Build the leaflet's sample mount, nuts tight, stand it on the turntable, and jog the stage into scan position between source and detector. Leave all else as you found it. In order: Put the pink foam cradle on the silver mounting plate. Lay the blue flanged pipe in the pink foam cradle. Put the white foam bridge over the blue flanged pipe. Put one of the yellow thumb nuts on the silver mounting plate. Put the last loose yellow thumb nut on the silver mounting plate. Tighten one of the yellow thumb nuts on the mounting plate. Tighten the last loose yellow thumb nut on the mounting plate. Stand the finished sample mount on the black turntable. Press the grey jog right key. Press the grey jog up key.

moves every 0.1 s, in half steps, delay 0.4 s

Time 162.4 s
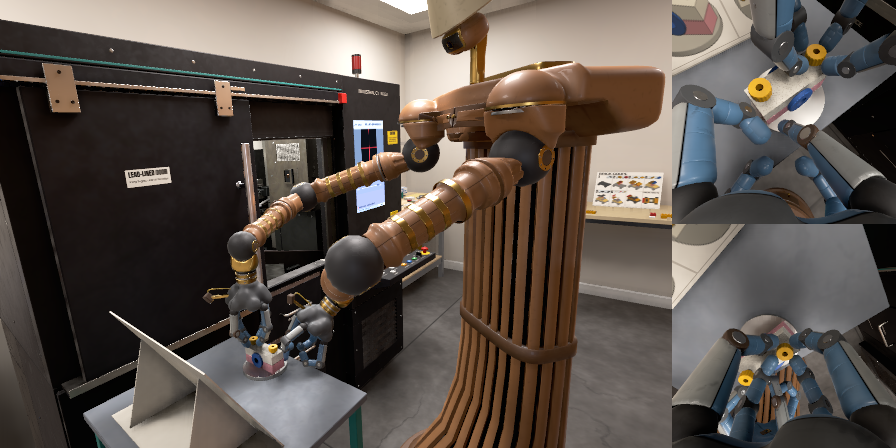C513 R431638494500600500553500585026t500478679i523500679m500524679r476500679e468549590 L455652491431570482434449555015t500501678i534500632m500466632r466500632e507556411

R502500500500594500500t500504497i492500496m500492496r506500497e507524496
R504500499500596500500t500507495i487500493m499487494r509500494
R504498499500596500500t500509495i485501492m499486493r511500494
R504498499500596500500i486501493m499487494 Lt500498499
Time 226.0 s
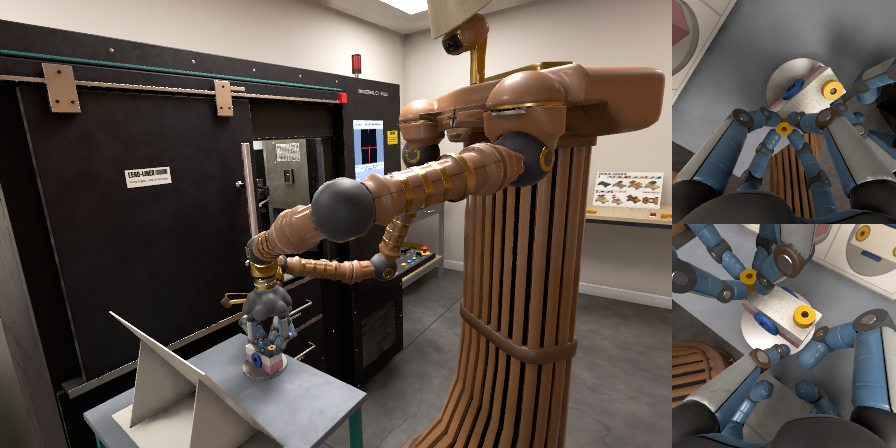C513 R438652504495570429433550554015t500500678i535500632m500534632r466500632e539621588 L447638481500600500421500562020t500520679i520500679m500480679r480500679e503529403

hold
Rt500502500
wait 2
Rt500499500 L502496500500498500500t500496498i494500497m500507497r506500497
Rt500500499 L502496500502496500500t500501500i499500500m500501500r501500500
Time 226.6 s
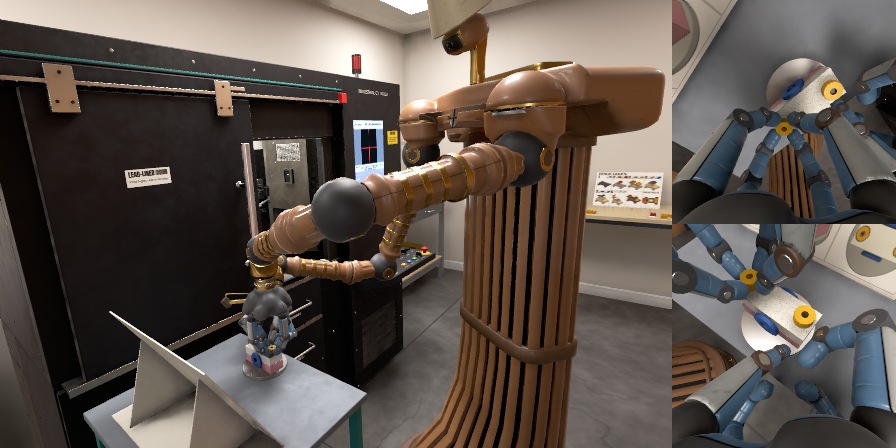C513 R438652504495570429433550554014t500501679i535500632m500534632r466500632e539621588 L447638481500600500421500562020t500520679i520500679m500480680r480500679e503529403

Rt500499500 L502496500502494500500i501500500m500499500r499500500
Rt500501499 L500496500500492500500t500501500i501500500m500499500r498500500
L500496500500486500500t500502499i502500499m500498499r498500499
L502496500500474500500t500503499i503500499m500498499r497500499
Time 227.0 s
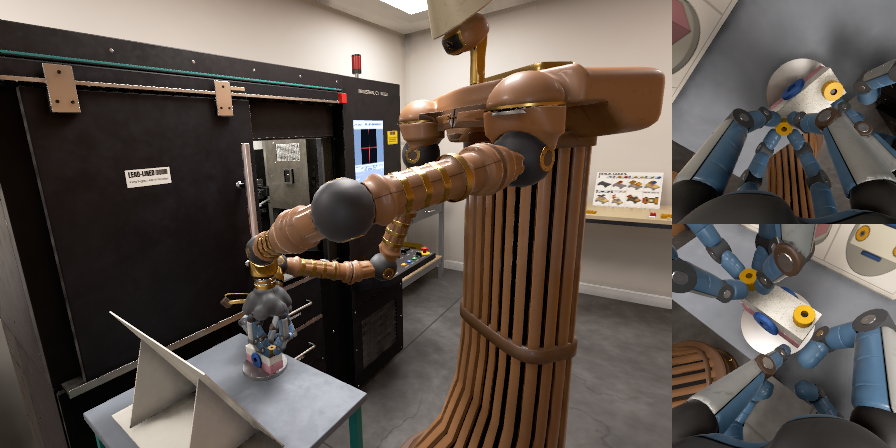C513 R438652505495570429433550554014t500500679i535500632m500534632r466500632e539621588 L447638481500600500420500561022t500520679i520500679m500479680r479500679e504529402

L502496500500448500500t500507500i507500500m500492499r493500500e511538494
L502498500500422500500m500494499r495500500
L502500498498408500500
L502500500498406500500i502500500m500499500
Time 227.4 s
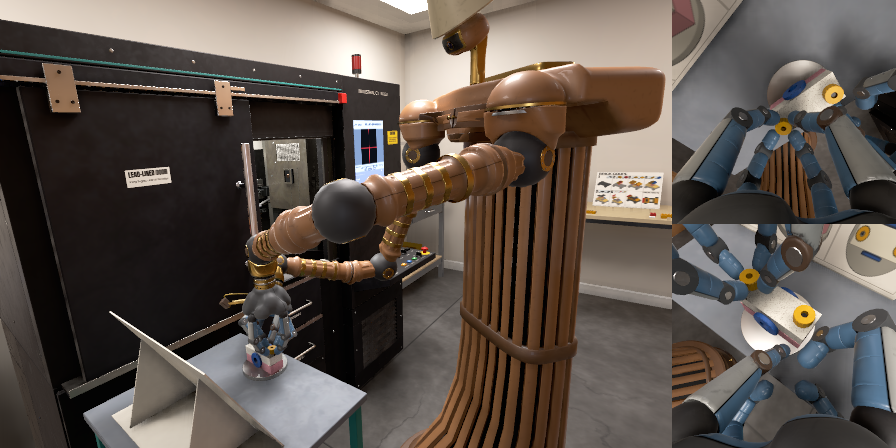C513 R438652504495570429433550554015t500500679i535500632m500534632r466500632e539621588 L447638481500600500414500550027t500523679i522500679m500477680r477500678e504530402

L502500500500408500500e504516499
L502500500500408500500
L502498500500408500500
L502498500500408500500e504518501
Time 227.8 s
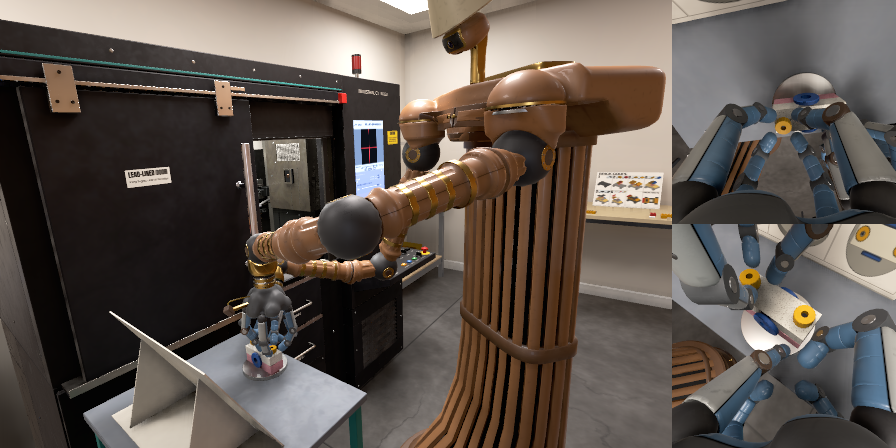C513 R438652504495570429433550554015t500500679i535500632m500534632r466500632e539620588 L447637481500600500402500478038t500528679i529500679m500471679r472500678e506537401

L502500500500408500500
L502500500500408500500e505522503
L502500500500406500500
L502498500500406500500e505520503
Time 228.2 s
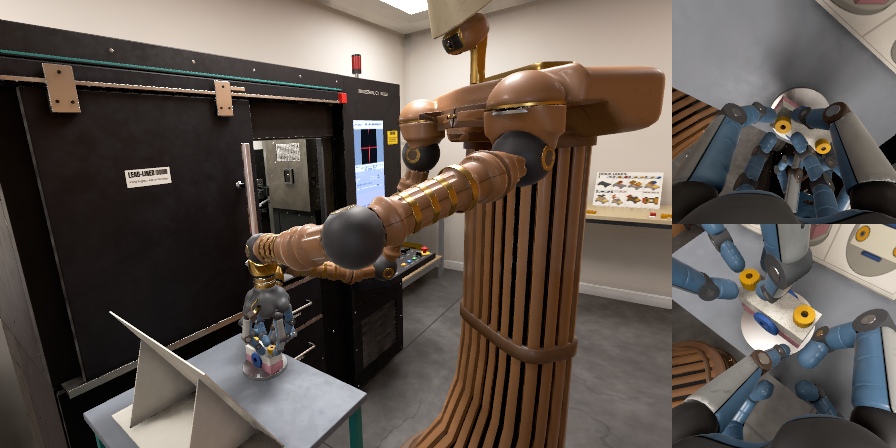C513 R438652504495570429433550554015t500500679i535500632m500534632r466500632e539621588 L447637481500600500433500426038t500529679i529500679m500471679r472500678e507541400

L502500500500404500500
L502498500500404500500e505520503
L502500500500404500500
L502498500500404500500
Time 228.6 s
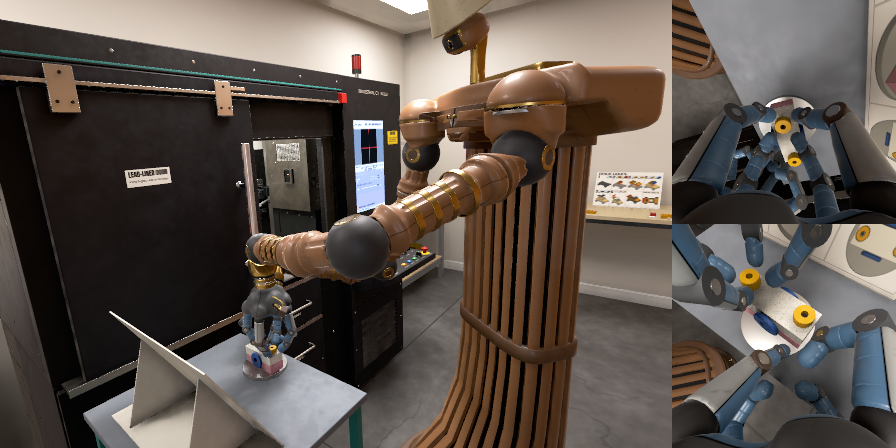C513 R438652504495570429433550554015t500500679i535500632m500534632r466500632e539621588 L447637481500600500499500400038t500529679i529500679m500471679r472500678e509545400

L502500500500402500500e508528507
L502500500500402500500
Rt500502500 L502500500500404500500e508530509
L502500500500404500500
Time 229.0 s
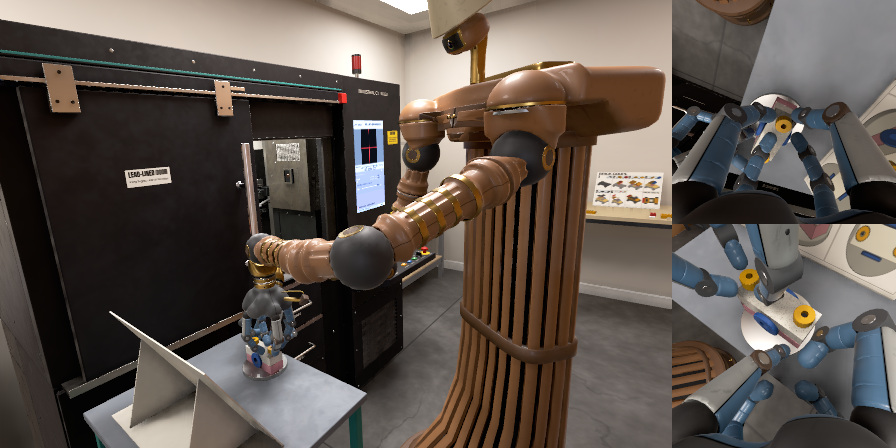C513 R438652504495570429433550554015t500500679i535500632m500534632r466500632e539621588 L447637481500600500567500426038t500529679i529500679m500471679r472500678e511551400

L502498500500404500500e508528509
Rt500501500 L502498500500404500500
Rt500501499 L502498500500402500500e510530510
Rt500500499 L502500500500402500500
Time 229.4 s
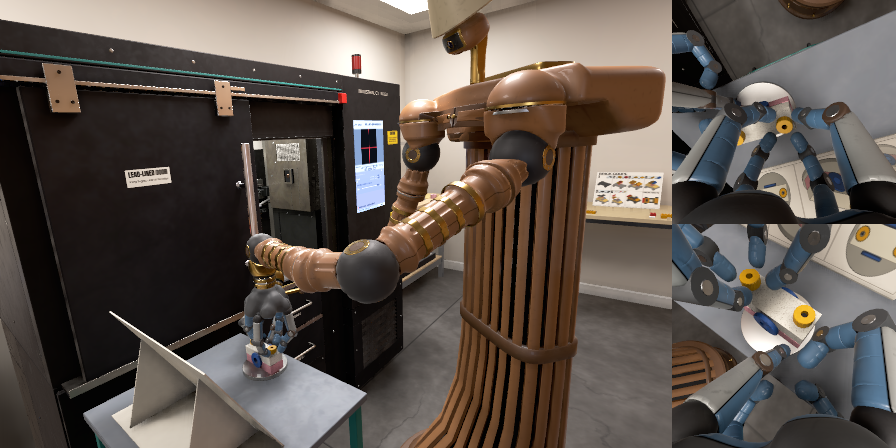C513 R438652504495570429433550554014t500501679i535500632m500534632r466500632e539621588 L447637481500600500600500491038t500529679i529500679m500471679r472500678e513558401

Rt500499500 L502500500500404500500e511534514
Rt500501499 L502500500500404500500
L502500500498404500500e512534516
L502500500498402500500
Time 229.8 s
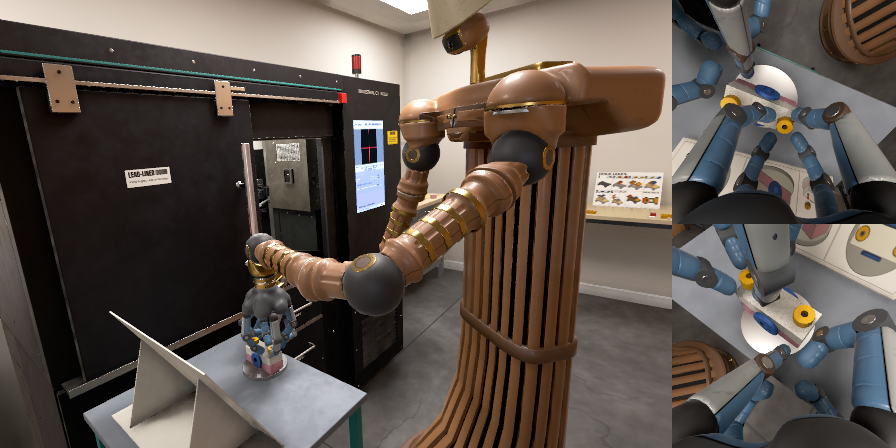C513 R438652504495570429433550554014t500500679i535500632m500534632r466500632e539620588 L447637481500600501573499569038t500529679i529500679m500471679r472500678e516565403

L502498500500400500500e512534520
L502500500500408500500
L502504500498432502500
L502506502498460502500e504514511
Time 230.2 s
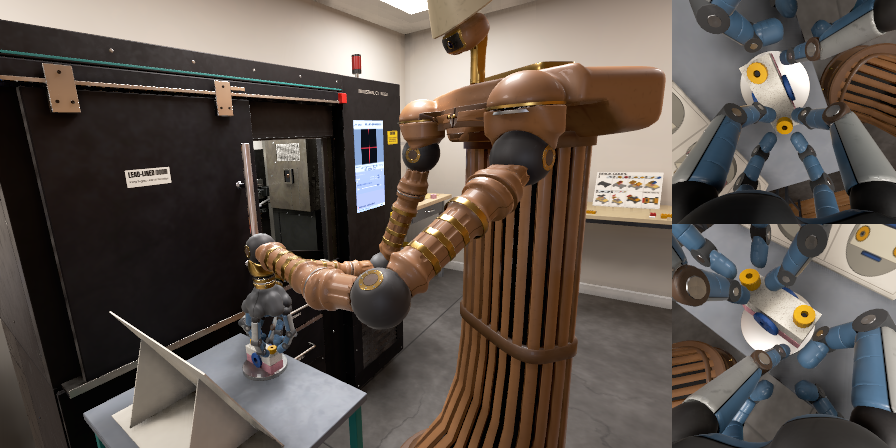C513 R438652504495570429433550554015t500500679i535500632m500534632r466500632e539621588 L447637481500600500506500600038t500529679i529500679m500471679r472500678e519573406

L502502502500482500500
L502500500500496500500
hold
hold
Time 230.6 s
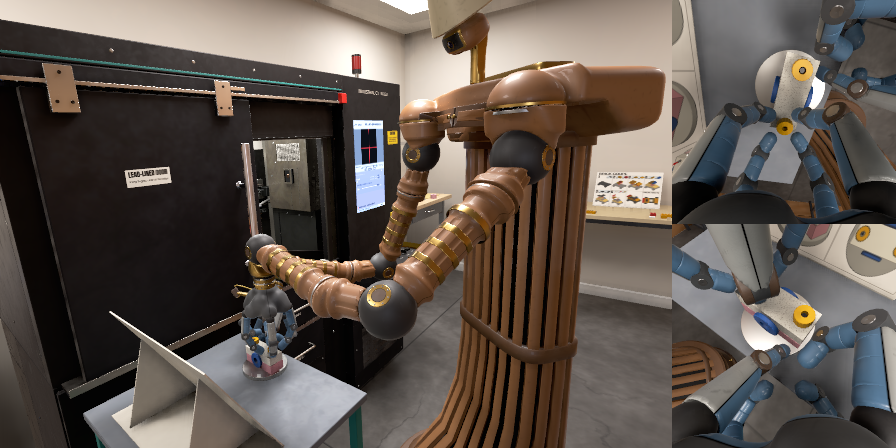C513 R438652504495570429433550554015t500500679i535500632m500534632r466500632e539620588 L447638481500600500464500593038t500529679i529500679m500471679r472500678e522579409

hold
hold
hold
L502500500
hold
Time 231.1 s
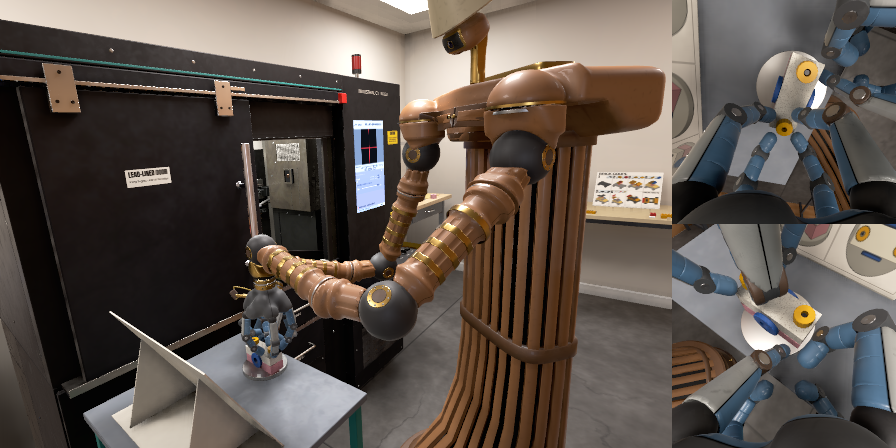C513 R438652504495570429433550554015t500500679i535500632m500534632r466500632e539620588 L447638481500600500462500592038t500529679i529500679m500471679r472500678e522579409

hold
Lt500498500i498500500m500501500
L502500500500502500500t500494500i494500500m500505500r504500501
L502500500500504500500
L502498500500504500500t500494500i494500500m500506500r505500500
L502498500500506500500t500494500i494500500m500506500r506500500
L502498500500516500500t500494500i494500500m500506500r506500500
L502498500500548500500t500499499i493500499m500506499r506500499e490478490
L502500498500582500500t500497498i496500498m500504498r504500498
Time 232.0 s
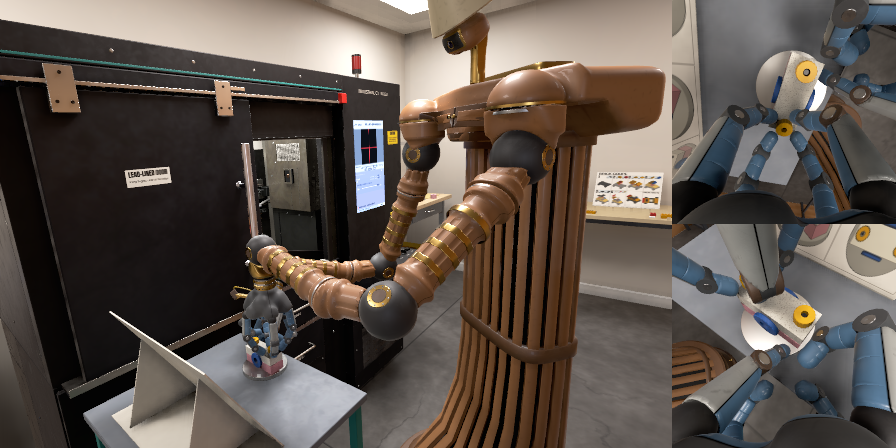C513 R438652504495570429433550554015t500500679i535500632m500534632r466500632e539620588 L447638481500600500464500593029t500523679i524500679m500475679r475500679e522579409

L502500498500598500500t500494496i492500495m500509495r508500495e482462481
L502500500500600500500t500490495i488500493m500512493r512499493
Rt500502500 L502498498500600500500t500490495i487500493m500513493r513499493e483462485
L500498498502600500500m500512494
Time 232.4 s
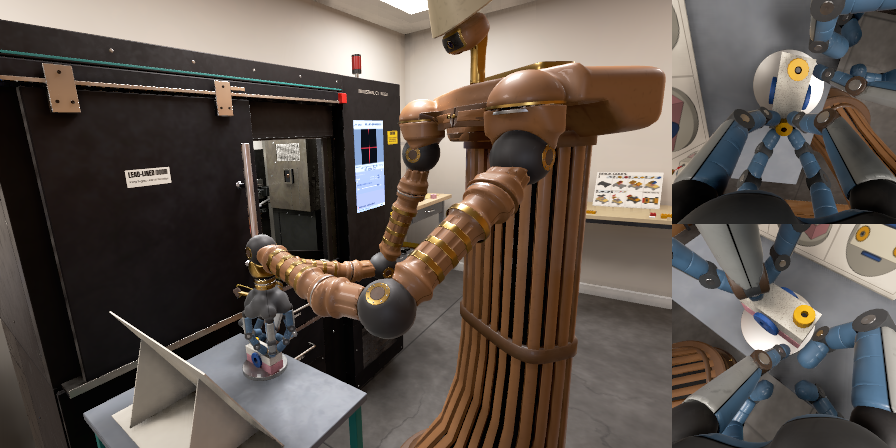C513 R438652504495570429433550554015t500500679i535500632m500534632r466500632e539620588 L447638481500600500499500600022t500521680i520500680m500479680r478500680e520575407

L500498498502600500500r512500494e485462489
Rt500506497 L502496498500598500500
Rt500500499 L500498498500598500500e484464493
Rt500506496 L500496498500596500500
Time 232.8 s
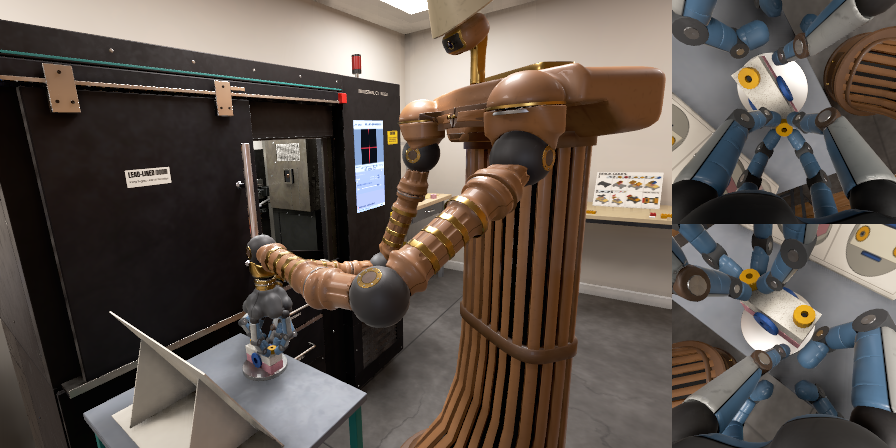C513 R438652504495570429433550554014t500500679i535500632m500534632r466500632e539621588 L447639481500600500562501578020t500519679i519500679m500479679r479500679e516567404

Rt500499500 L500496498500596500500e487466495
R504508499 L500498498500596500500
L500496498500594500500e487470499
L500496500500594500500
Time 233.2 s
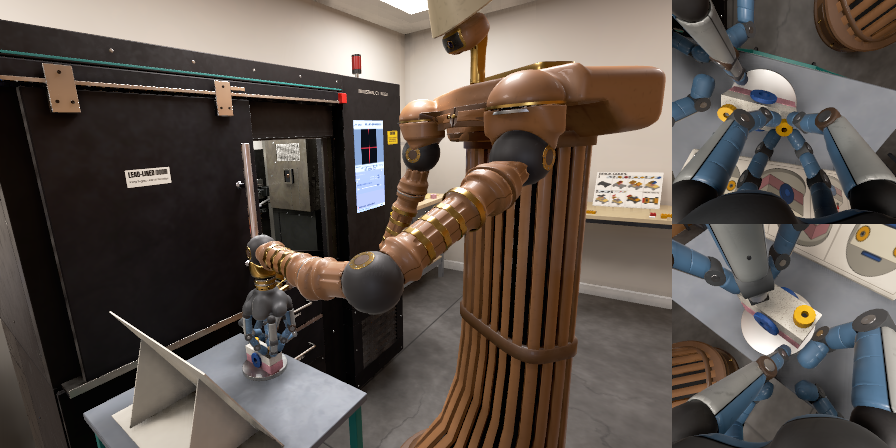C513 R438652504495570429433550554014t500501679i535500632m500534632r466500632e539621588 L447639481500600500600500505020t500519679i519500679m500479679r479500679e513559401

Rt500501499 L500498500500596500500e488472501
L502496502500596500500
L500496502500596500500e490474502
L502498502500596500500
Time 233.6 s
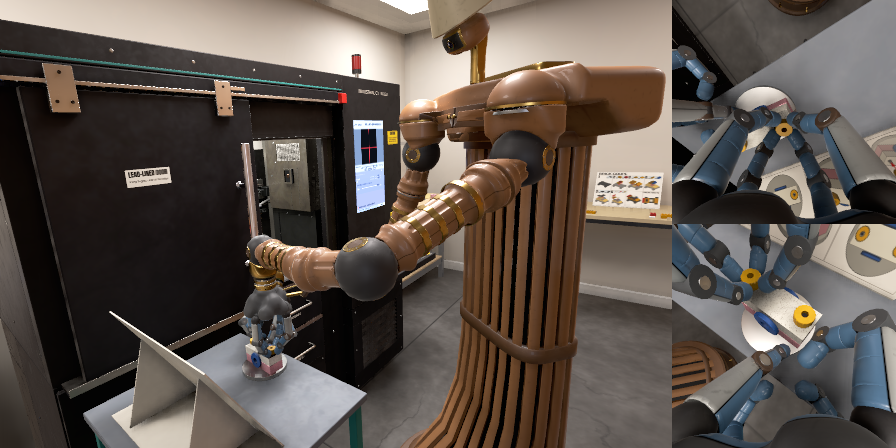C513 R438652504495570429433550554015t500500679i535500632m500534632r466500632e539621588 L447639481500600500578500437020t500519679i519500679m500479679r479500679e511552400

L502496502502594500500e490476502
L502498502500594500500
L500496502500596500500e491478504
L500496502500596500500
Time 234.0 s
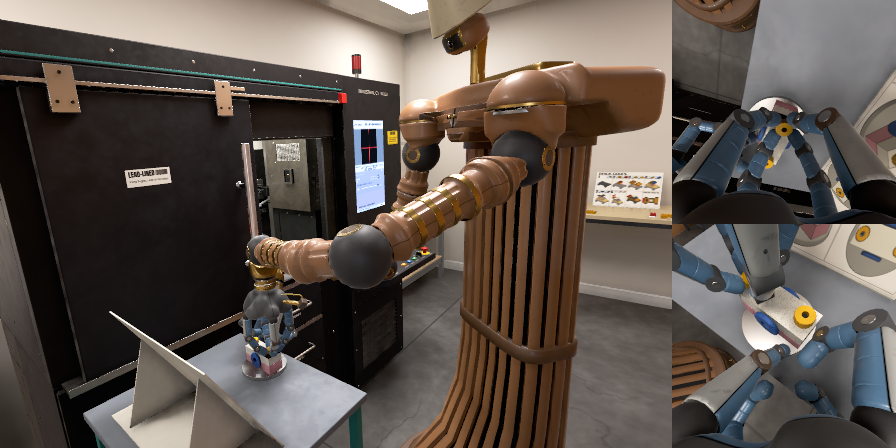C513 R438652504495570429433550554015t500500679i535500632m500534632r466500632e539620588 L447639481500600500524500403020t500519679i519500679m500479679r479500679e509547400

Rt500501500 L500498500500596500500e493480504
L502498500500596500500
L502496500500594500500e493480504
L502496502500594500500
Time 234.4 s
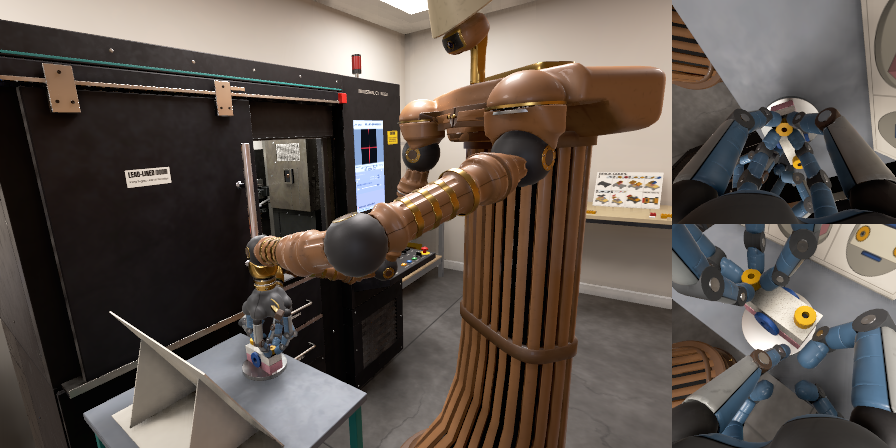C513 R438652504495570429433550554014t500500678i535500632m500534632r466500632e539621588 L447639481500600500453500412020t500519679i519500679m500480679r479500679e507542400

L502496502500596500500
L502496500502596500500e495482503
L500498500502596500500e491468506
L500496500500594502500e490470508
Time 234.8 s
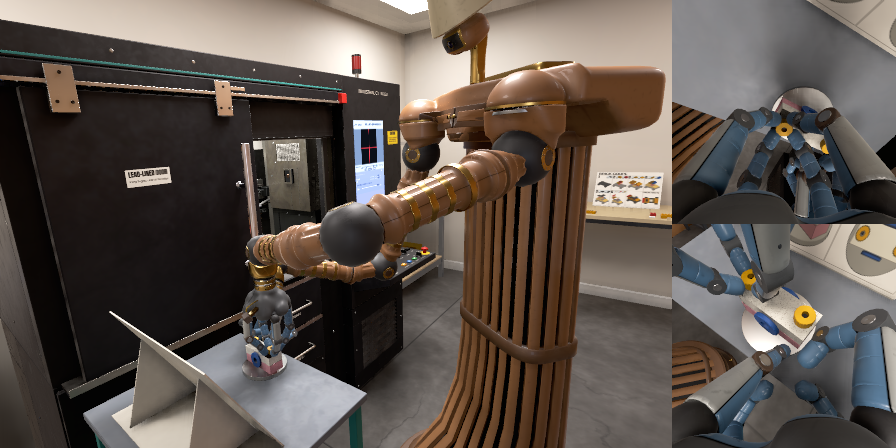C513 R438652505495570429433550554014t500500679i535500632m500534632r466500632e539621588 L447639481500600500406500466020t500519679i519500679m500479679r479500679e506537401

L502496500500570502500
L502498500500530500500
L502496500500506500500
hold
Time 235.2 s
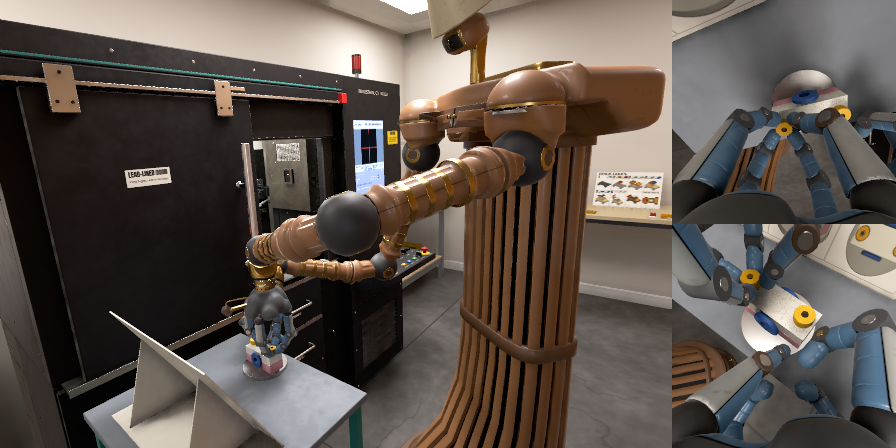C513 R438652505495570429433550554014t500500679i535500632m500534632r466500632e539620588 L447639481500600500411500546020t500519679i519500679m500479679r479500679e504532402

hold
hold
hold
L502494500i487501493m499513493r512502494
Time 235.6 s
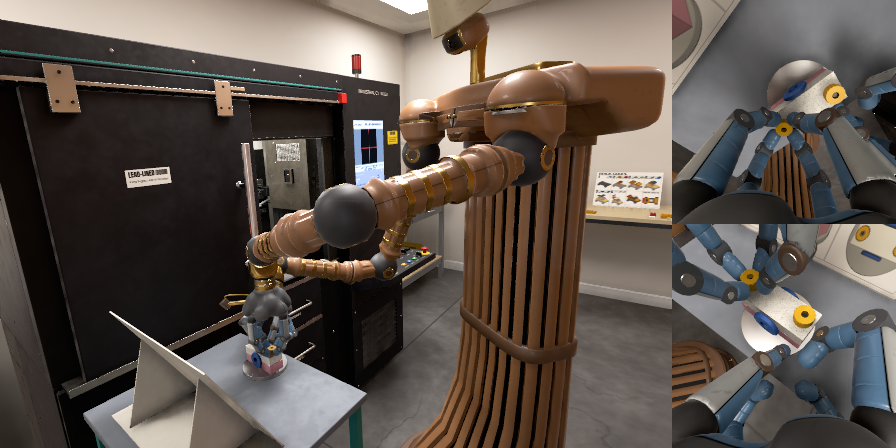C513 R438652505495570429433550554014t500500679i535500632m500534632r466500632e539621588 L447639481500600500418500558020t500519679i519500679m500479679r479500679e504531402

Rt500501499
hold
Rt500501499
hold
Lt500494497i491500496m499509496r509501496
L502496500500498500500t500498499i497500499m500503499r503500499
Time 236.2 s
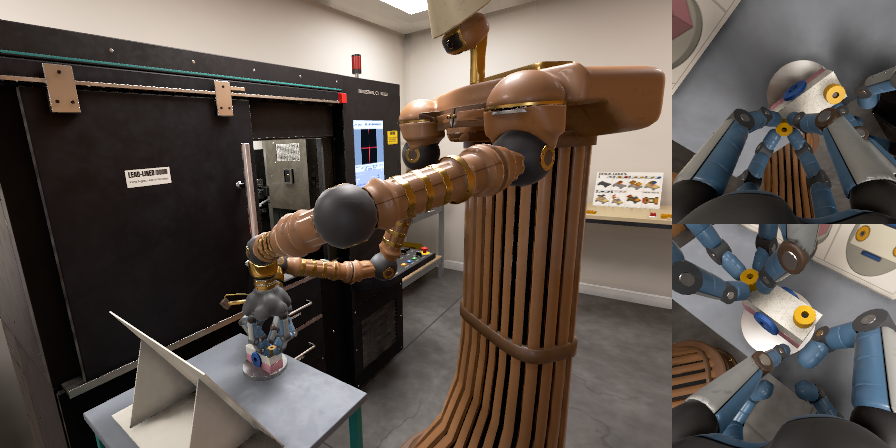C513 R438652505495570429433550554015t500499679i535500632m500534632r466500632e539621588 L447638481500600500418500558020t500519679i519500679m500480679r479500679e504531402

L502496500500496500500t500501500i501500500m500499500r499500500
L502496500500492500500t500501500i501500500m500499500r499500500
L502496500500490500500t500502499i502500499m500499499r498500499
Rt500502499 L504496499500486500500t500502499i502500499m500498499r498500499
L504496501500472500500t500506500i506500499m500494499r494500500
L504496501500444500500t500507500i507500500m500494500e498502502
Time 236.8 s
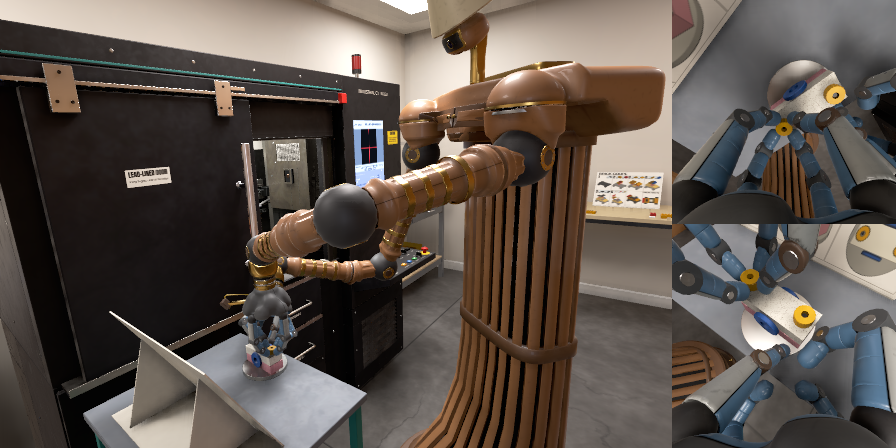C513 R438652504495570429433550554015t500499679i535500632m500534632r466500632e539621588 L447638481500600500417500556023t500521679i521500680m500478680r478500680e504531402

L502498500500420500500r496500500
L502498500500410500500
L502500500500408500500e504516499
L502500500500408500500
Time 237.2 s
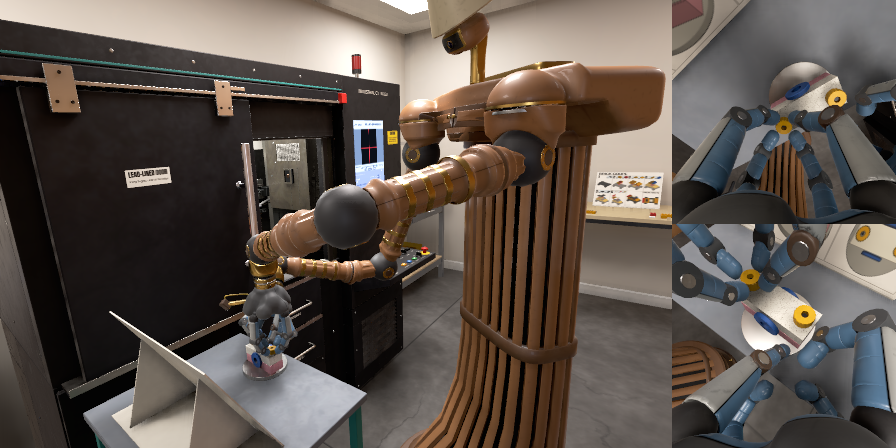C513 R438652504495570429433550554015t500500679i535500632m500534632r466500632e539621588 L447638481500600500408500539031t500525679i524500679m500474679r474500679e504532401

L502498500500406500500e502514502
L502498500500404500500
L502500500500404500500e504520501
L502500500500404500500
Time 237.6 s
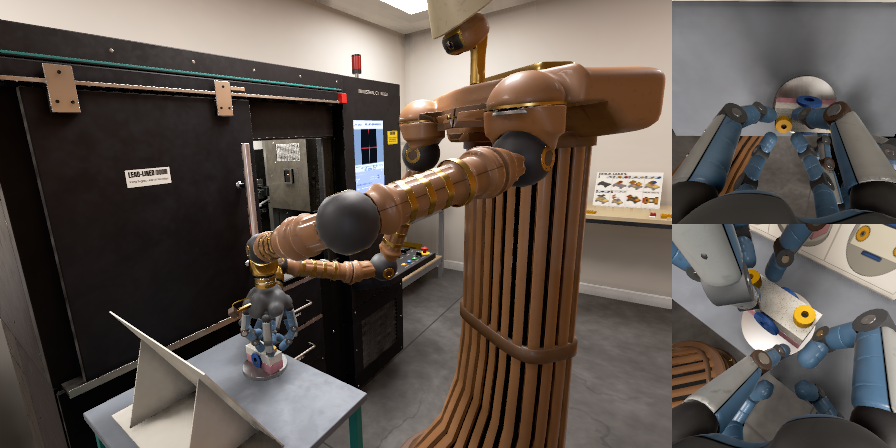C513 R438652504495570429433550554015t500500679i535500632m500534632r466500632e539621588 L447637481500600500404500472038t500529679i529500679m500471679r472500679e505535401

L502498500500404500500e502516502
L502500500500404500500
Rt500502499 L502500500500406500500e504518501
L502500500500406500500
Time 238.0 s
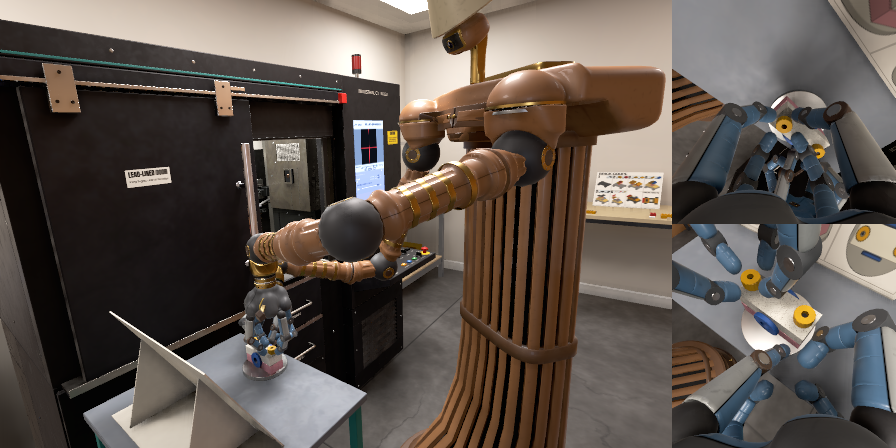C513 R438652504495570429433550554015t500500679i535500632m500534632r466500632e539621588 L447637481500600500448500415038t500529679i529500679m500471679r472500679e507539400

Rt500503499 L500498500500404500500
L502500500500404500500e506520501
L502498500500404500500
Rt500502499 L502498500500404500500
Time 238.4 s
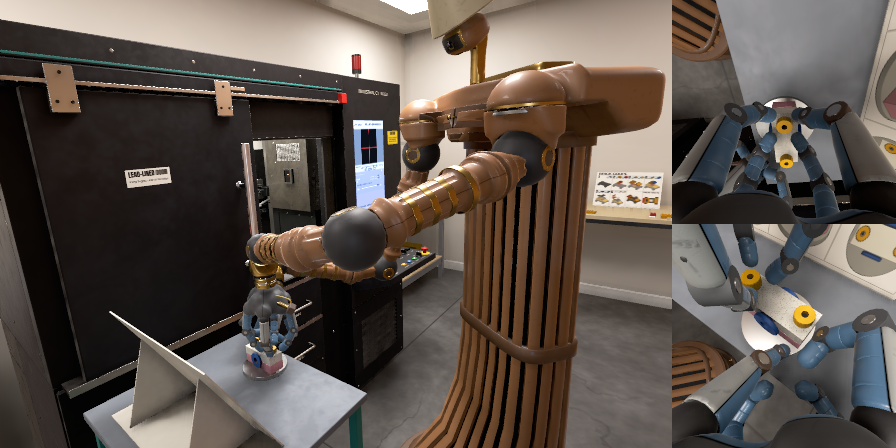C513 R438652504495570429433550554015t500500679i535500632m500534632r466500632e539621588 L447637481500600500527500404038t500529679i529500679m500471679r471500679e508542400

Rt500501499 L502500500500404500500e507528505
L502500500500404500500
L502500500500404500500e507524505
L502500500500404500500
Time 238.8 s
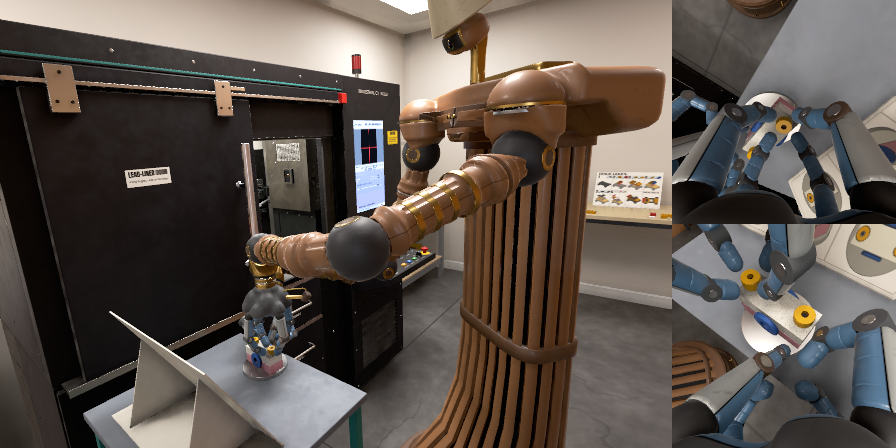C513 R438652504495570429433550554014t500500679i535500632m500534632r466500632e539621588 L447637481500600500580500440038t500529679i529500679m500471679r471500679e510548400

L502498500500404500500e508526507
L502500502500404502500
L502500500500406500500e510530506
L502500500500406500500
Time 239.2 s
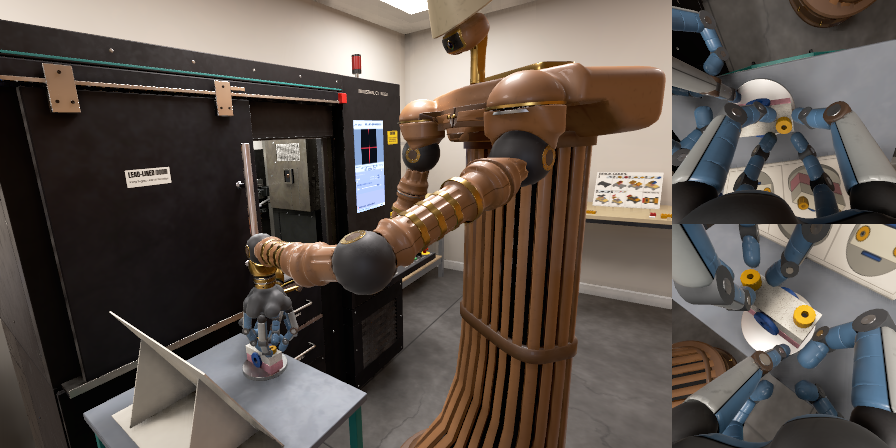C513 R438652504495570429433550554015t500500679i535500632m500534632r466500632e539621588 L447637481500600500600500510038t500529679i529500679m500471679r471500679e512554400

L502498498498404500500e510530510
L502498500500404500500
Rt500502499 L502498500500402500500e511532512
L502500500498402500500
